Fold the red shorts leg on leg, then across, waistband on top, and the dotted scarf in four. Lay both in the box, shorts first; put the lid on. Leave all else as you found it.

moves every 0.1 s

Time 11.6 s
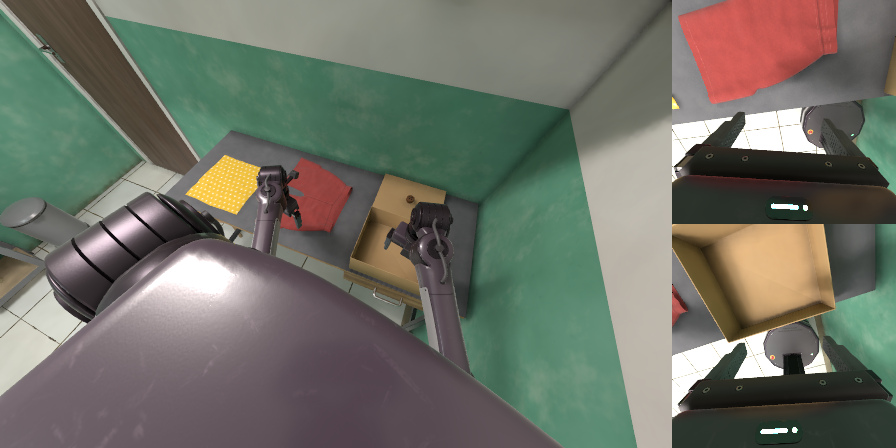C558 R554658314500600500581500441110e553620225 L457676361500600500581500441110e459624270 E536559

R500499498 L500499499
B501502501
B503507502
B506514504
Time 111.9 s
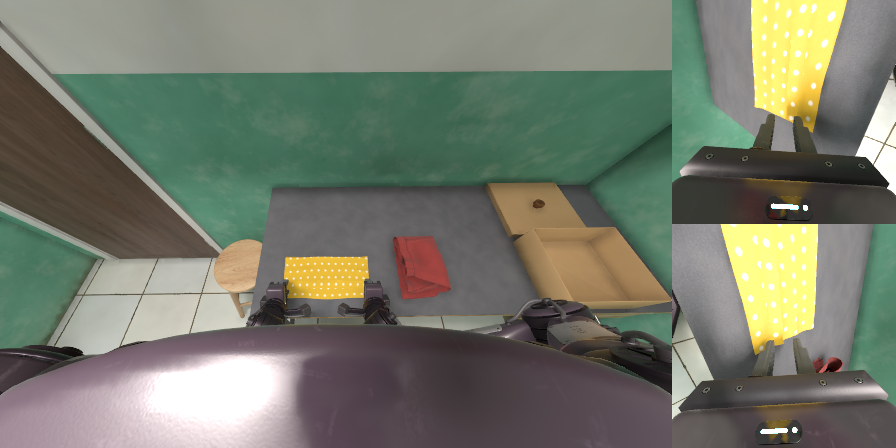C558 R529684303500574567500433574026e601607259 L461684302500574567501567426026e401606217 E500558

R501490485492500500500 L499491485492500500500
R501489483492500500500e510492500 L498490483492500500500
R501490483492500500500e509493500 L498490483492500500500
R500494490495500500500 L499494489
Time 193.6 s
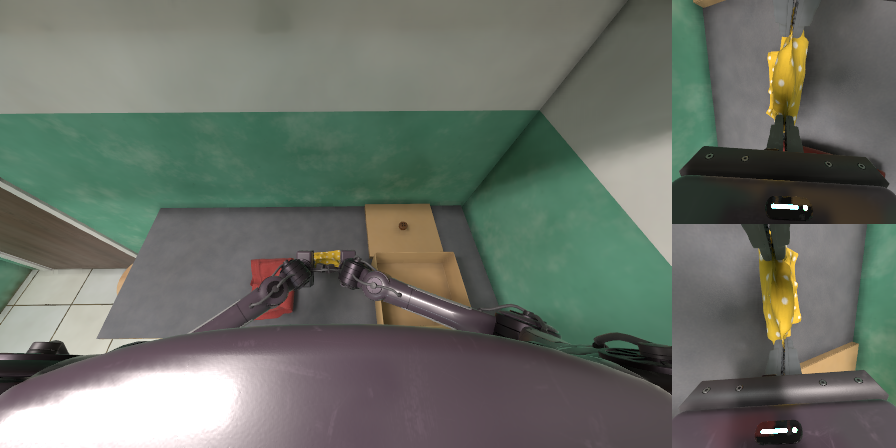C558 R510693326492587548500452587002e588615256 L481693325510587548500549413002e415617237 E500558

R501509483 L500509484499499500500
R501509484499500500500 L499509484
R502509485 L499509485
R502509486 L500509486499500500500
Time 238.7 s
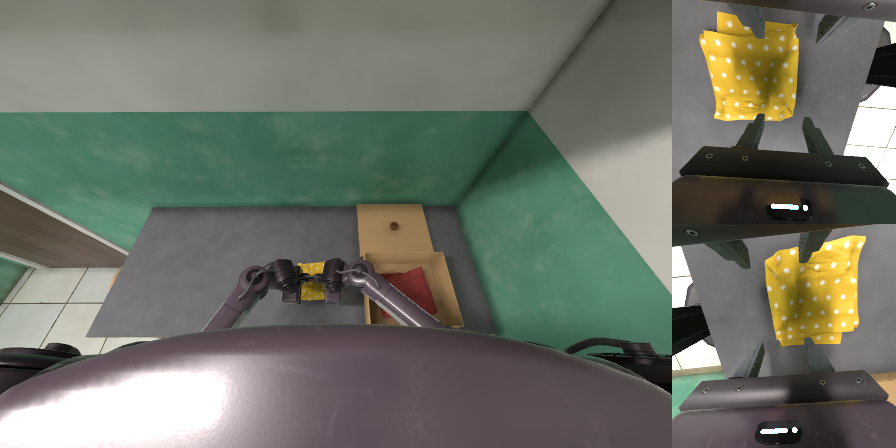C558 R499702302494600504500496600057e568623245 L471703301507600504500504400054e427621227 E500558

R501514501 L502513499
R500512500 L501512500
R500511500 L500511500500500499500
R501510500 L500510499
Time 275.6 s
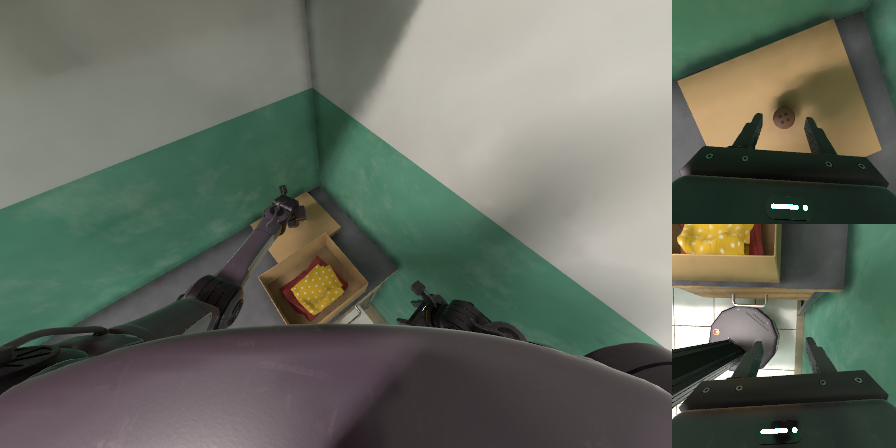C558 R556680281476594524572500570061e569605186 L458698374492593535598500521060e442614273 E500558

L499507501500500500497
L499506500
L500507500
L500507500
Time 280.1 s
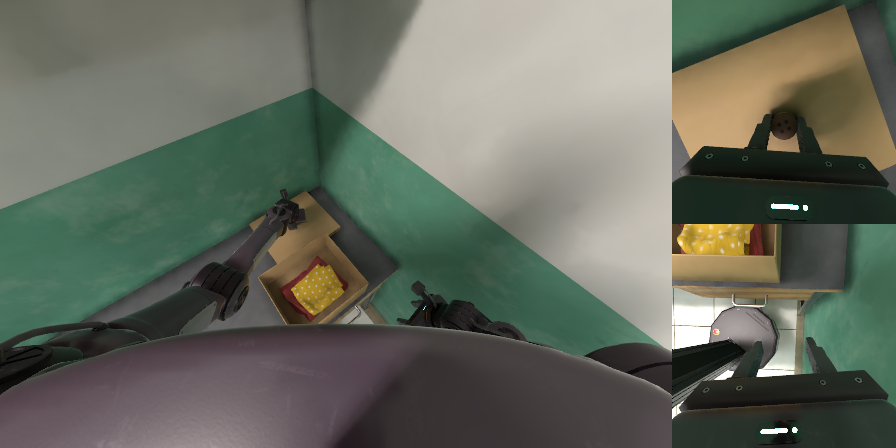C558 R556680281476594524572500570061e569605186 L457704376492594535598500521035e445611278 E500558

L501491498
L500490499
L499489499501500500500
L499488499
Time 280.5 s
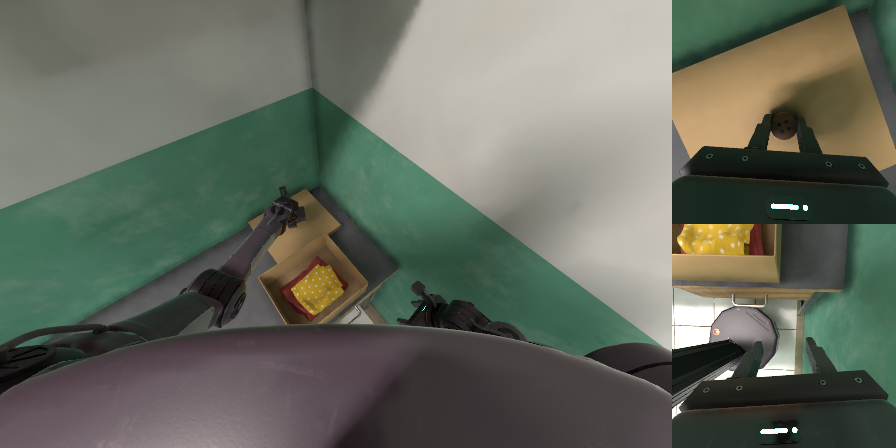C558 R556680281476594524572500570061e569605186 L458700375492593535598500521035e444613275 E500558

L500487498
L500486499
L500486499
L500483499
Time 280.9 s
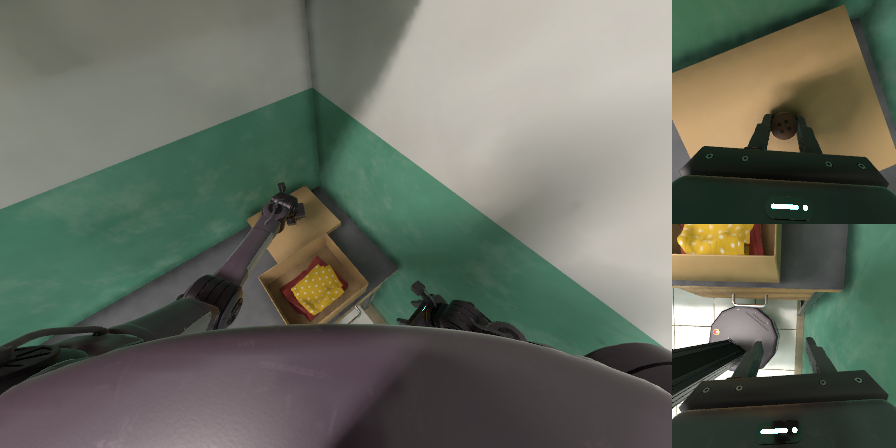C558 R556680281476594524572500570061e569605186 L458694375492593535598500521035e442614273 E500558

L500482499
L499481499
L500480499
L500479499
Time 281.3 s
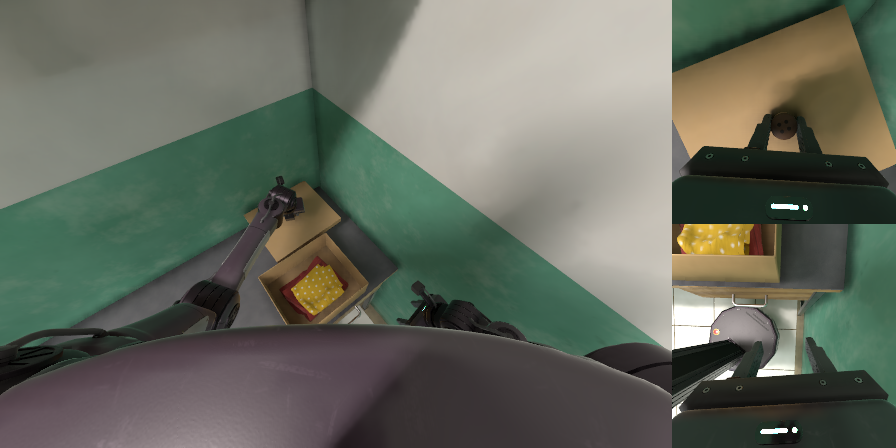C558 R556680281476594524572500570061e569605186 L458686375492593535598500521035e441615270 E500558

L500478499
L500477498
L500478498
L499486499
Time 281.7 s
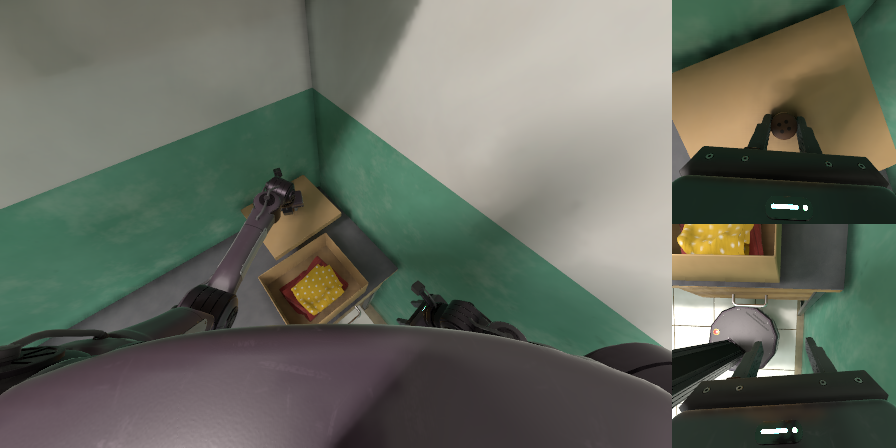C558 R556680281476594524572500570061e569605186 L458678375492593535598500521035e440616268 E500558

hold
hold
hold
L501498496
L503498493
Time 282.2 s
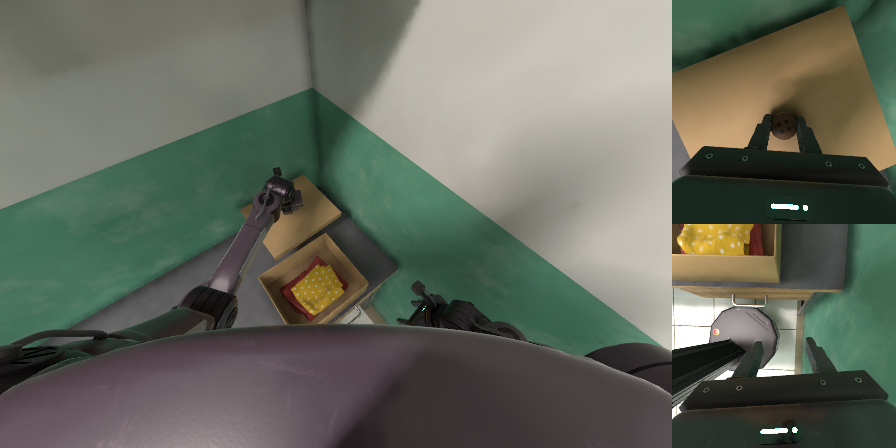C558 R556680281476594524572500570061e569605186 L458676374492593535598500521035e440616268 E500558

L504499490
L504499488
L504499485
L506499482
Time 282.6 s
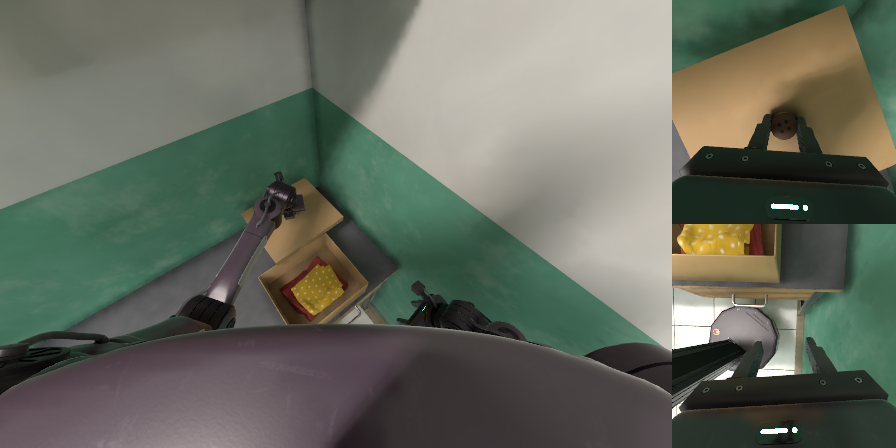C558 R556680281476594524572500570061e569605186 L460676369492593535598500521035e439618264 E500558

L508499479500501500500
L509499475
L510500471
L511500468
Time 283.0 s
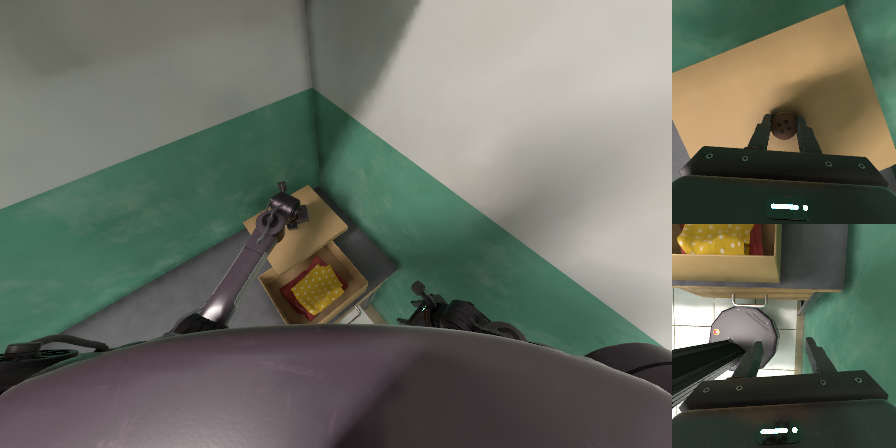C558 R556680281476594524572500570061e569605186 L464676360493593535598500520035e437621255 E500558

L512499466
L513499465
L513500465
L513500464500501500500
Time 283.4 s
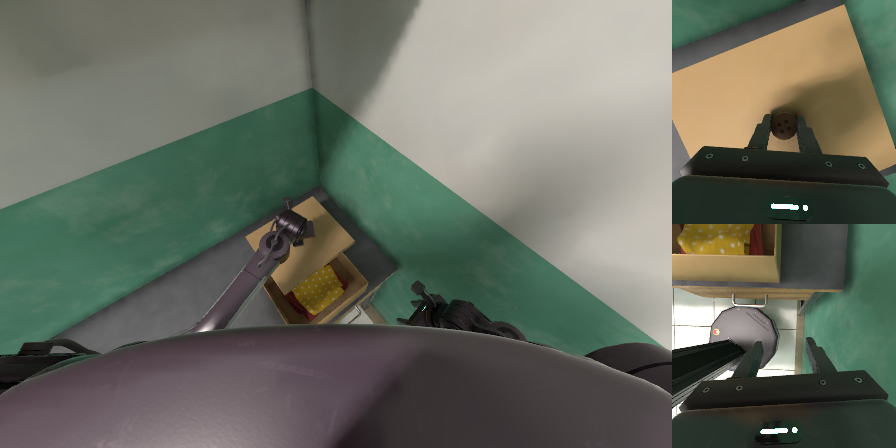C558 R556680281476594524572500570061e569605187 L470677345493593535598500520035e431622245 E500558

L513499464
L512499464
L512500466
L512500468
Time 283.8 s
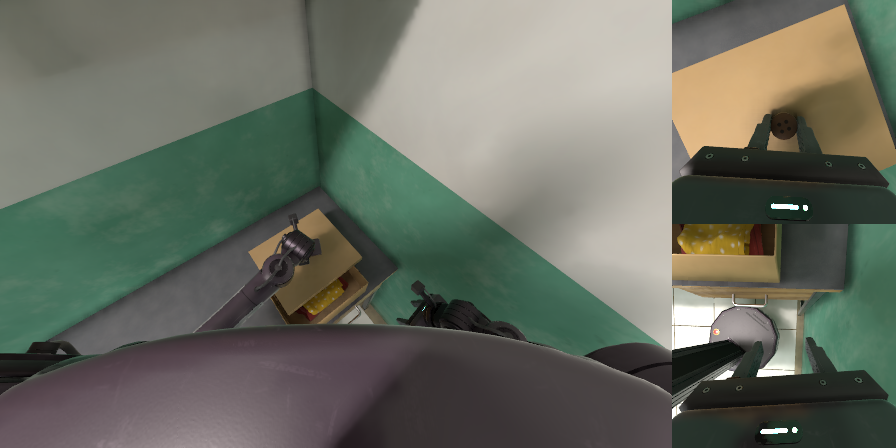C558 R556680281476594524572500570061e569606187 L476677328493593536598500520035e424621239 E500558

L510500471
L509500474
L508500478500501500500
L506499483
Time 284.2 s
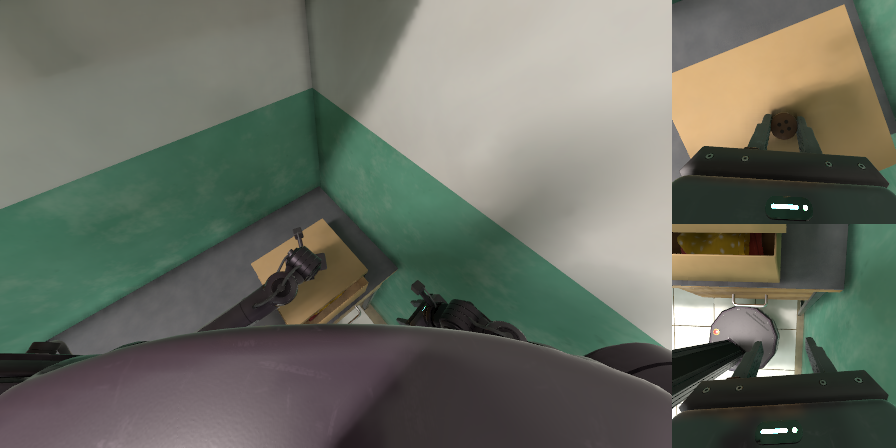C558 R556680281476594524572500570061e569606187 L480677317493593536598500519035e417618238 E500558

L505500486
L505501488
L504502489
L502502491
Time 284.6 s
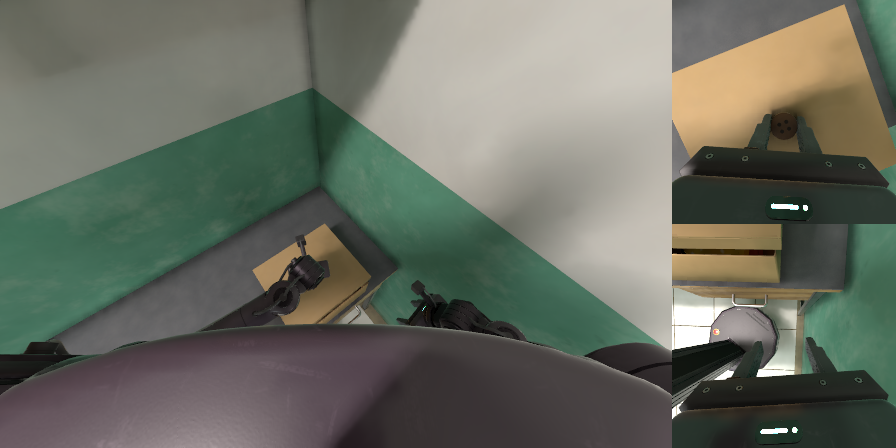C558 R556680281476594524572500570061e569606187 L482678313493593536598500519035e414617240 E500558

L502503493
L502503494
L501502496
L500500498
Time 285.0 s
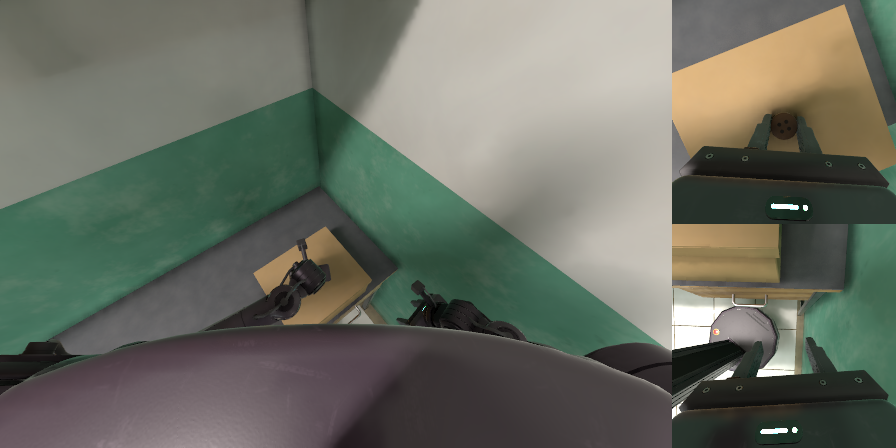C558 R556680281476594524572500570061e569606187 L483679311493593535598500519035e414617240 E500558

hold
hold
L500499498
hold
L500500498
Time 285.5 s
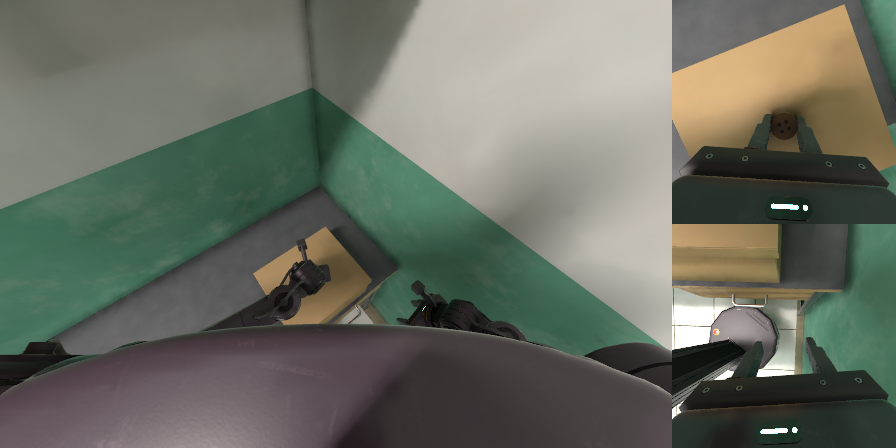C558 R556680281476594524572500570061e569606187 L482679310493593535598500519035e413617240 E500558

hold
L500500499
L500501499
L500502499
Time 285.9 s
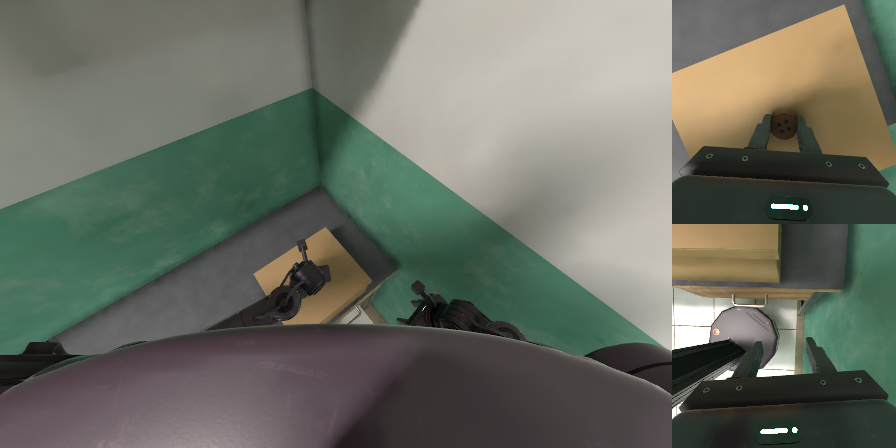C558 R556680281476594524572500570061e569606187 L483680310493593535598500519035e414617240 E500558

L500502499
L500502499
L500502499
L500503499
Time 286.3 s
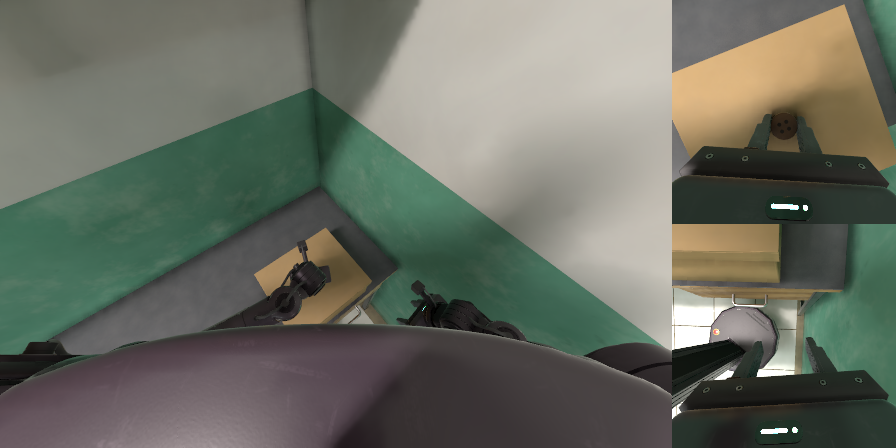C558 R556680281476594524572500570061e569606187 L483681310493593536598500519035e414617240 E500558

L499503499
L499502499
L500502499500501500500
L500503499e499500501
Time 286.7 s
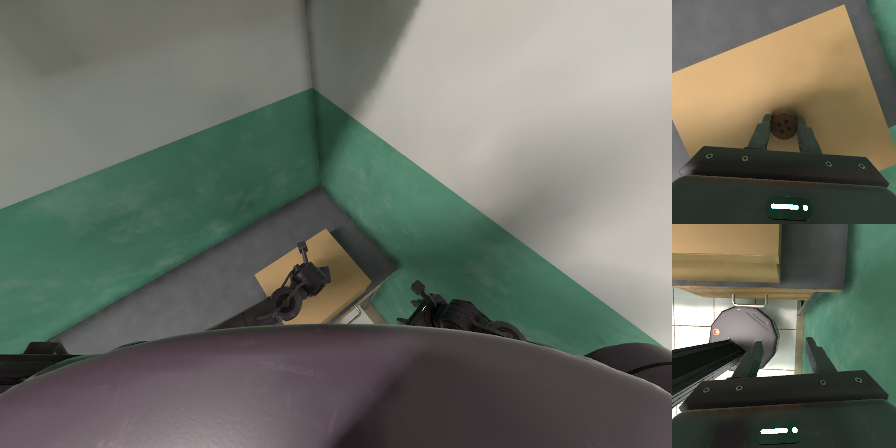C558 R556680281476594524572500570061e569606187 L483683310493593535598500518035e414617239 E500558

L500503499e499499501
L499502499
L500502498
L500503499
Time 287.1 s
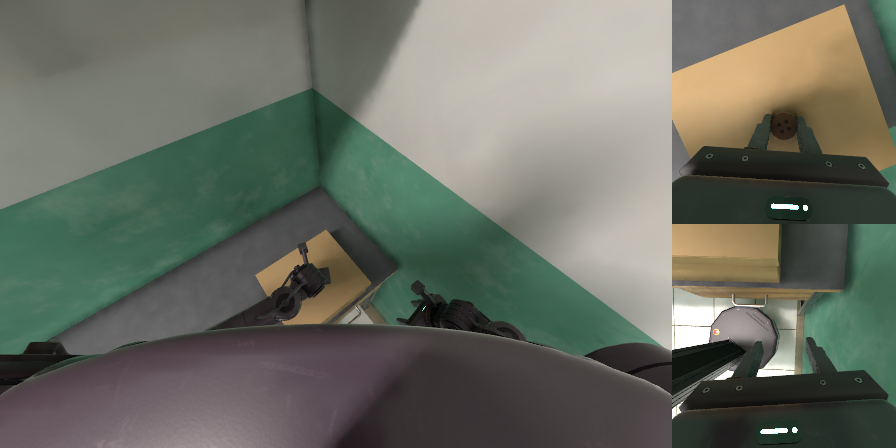C558 R556680281476594524572500570061e569606187 L483684310493593535598500518035e414617240 E500558

L500503499
hold
L500500499
hold
hold
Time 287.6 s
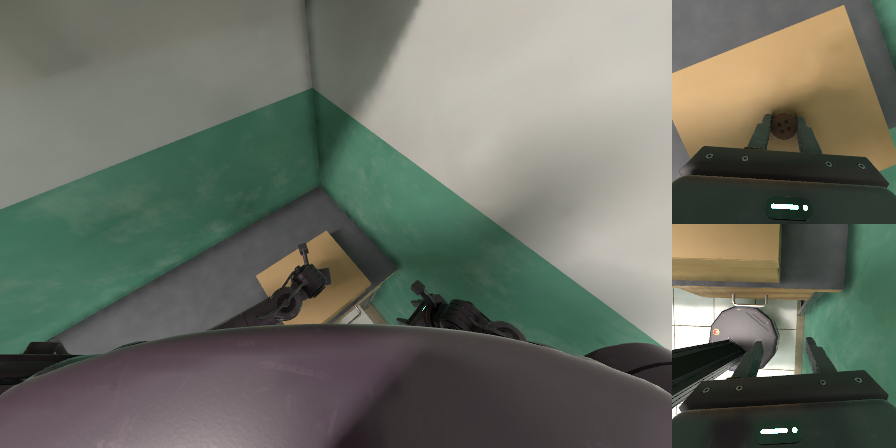C558 R556680281476594524572500570061e569606187 L483685310494593535598500518035e415617240 E500558

L499500499
L499501499
hold
L499502499
L499503500500499500500
L499504500
hold
L499505500
L499506500
L499506500
hold
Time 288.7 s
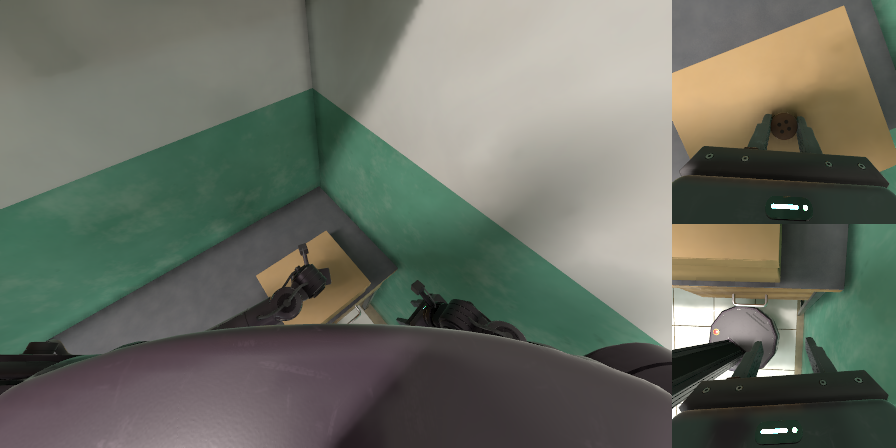C558 R556680282476594525572500570061e569606188 L483686311493593536598500518035e415617240 E500558

L499506500
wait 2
L499504500500500500490
L499502500
L499501499
L500500499499500500527
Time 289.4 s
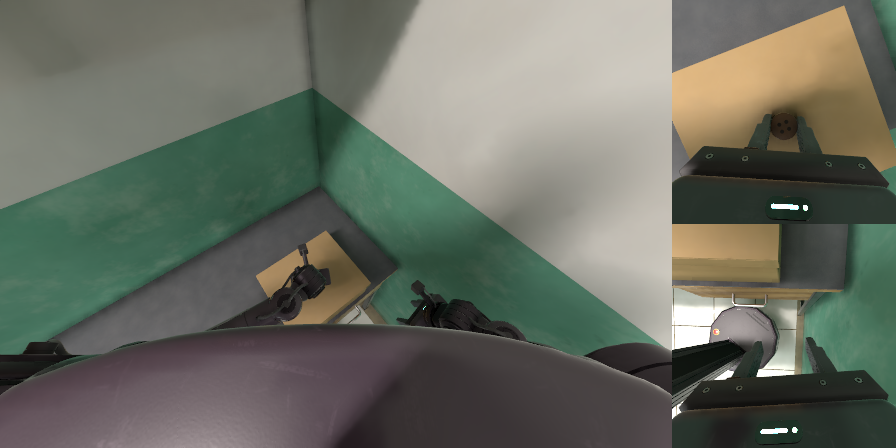C558 R556680281476594524572500570061e569606187 L482686310493593536598500518035e414617240 E500558

hold
hold
hold
hold
